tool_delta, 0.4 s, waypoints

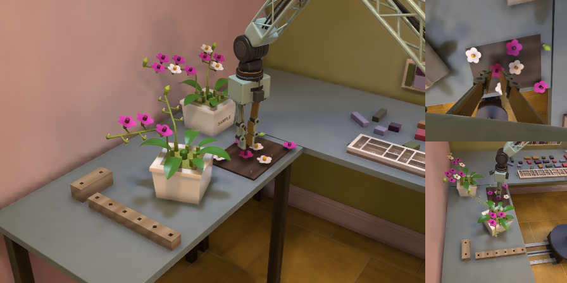R 124 848 1534, -1 100 -1, 81 1 58, 25. Camera 921, 0 49 87, 100 -1 0

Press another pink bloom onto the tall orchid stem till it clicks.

R500501503499501500500
